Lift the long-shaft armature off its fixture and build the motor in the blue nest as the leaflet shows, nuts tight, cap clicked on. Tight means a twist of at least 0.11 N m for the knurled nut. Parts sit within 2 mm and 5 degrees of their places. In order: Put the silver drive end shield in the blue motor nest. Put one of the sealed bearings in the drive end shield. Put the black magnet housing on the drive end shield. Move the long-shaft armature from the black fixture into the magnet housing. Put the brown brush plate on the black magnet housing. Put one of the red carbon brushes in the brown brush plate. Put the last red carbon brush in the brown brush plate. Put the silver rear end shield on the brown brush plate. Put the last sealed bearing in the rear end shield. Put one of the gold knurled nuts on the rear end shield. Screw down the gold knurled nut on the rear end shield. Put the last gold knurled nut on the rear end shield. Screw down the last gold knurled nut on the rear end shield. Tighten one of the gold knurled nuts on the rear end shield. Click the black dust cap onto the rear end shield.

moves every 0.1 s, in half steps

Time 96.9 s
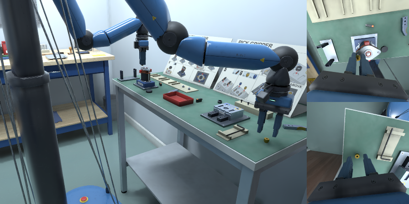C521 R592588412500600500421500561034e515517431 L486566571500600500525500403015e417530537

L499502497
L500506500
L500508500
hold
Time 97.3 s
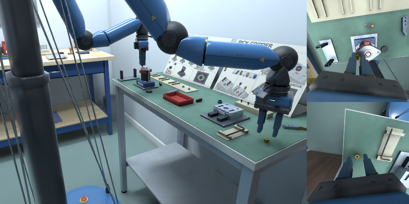C521 R592588412500600500421500561034e515517431 L486567571500600500525500403015e417530537

hold
L500500500
L499496502
L499494502
hold
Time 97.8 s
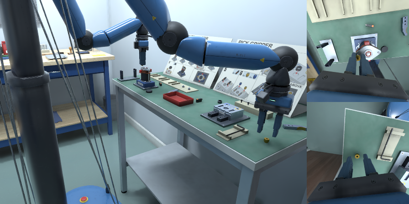C521 R592588412500600500421500561034e515517431 L486567571500600500525500403015e417530537

L498500499
L500504500
L500506500
L500506500
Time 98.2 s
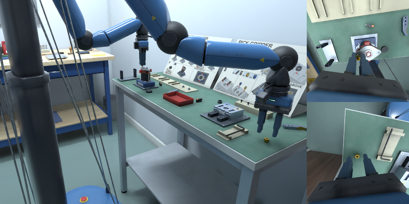C521 R592588412500600500421500561034e515517431 L486567571500600500525500403015e417530537

hold
L498504499
hold
hold
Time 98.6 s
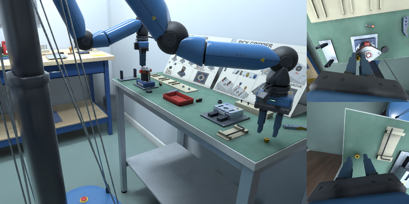C521 R592588412500600500421500561034e515517431 L486568571500600500525500403015e417530537

L498504499
L498508499500508500500
L498506499500546500500
L498506499500588500500
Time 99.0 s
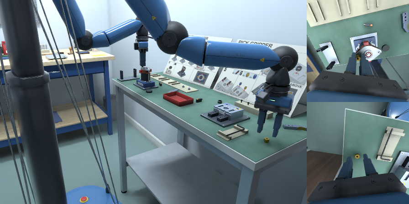C521 R592588412500600500421500561034e515517431 L486568571500600500510500400015e417530537

L498506499500606500500
L497506501500608500500
L497506501500608500500
L497506501500610500500
